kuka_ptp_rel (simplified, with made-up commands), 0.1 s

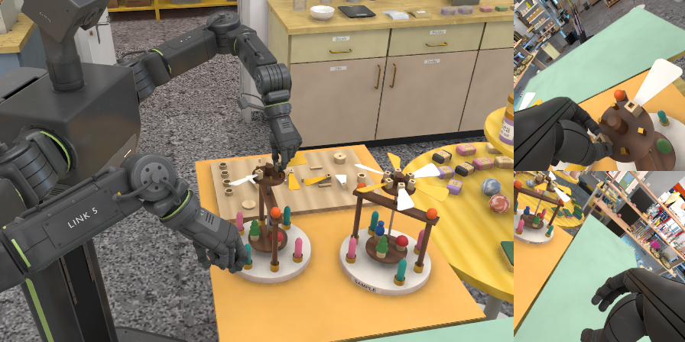R joints 113 75 -96 129 78 -73 48, 454 -251 334, 0 0 -100, 99 17 0, 30, tips 12 18 104, 20 61 105, 6 60 105, -8 34 55, -18 33 50. L joints 112 61 -110 120 96 -55 12, 454 173 264, -14 5 -99, -69 71 13, 0, tips 13 -35 105, 13 -57 105, 5 -38 53, -9 -36 47, -18 -35 42. Torso joints 781. Base. Camera 668 -802 909, -22 80 -56, 97 26 -1

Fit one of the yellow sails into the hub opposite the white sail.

R: GRIP(30.0)
L: PTP_REL {A1 0.42, A2 -0.02, A3 -0.36, A4 0.06, A5 0.17, A6 0.10, A7 0.00}
L: GRIP(0.3)
L: SET_thumb({thumb_x -0.3, thumb_y 2.7, thumb_z 1.0})
L: SET_index({index_x -0.5, index_y -2.6, index_z 0.5})
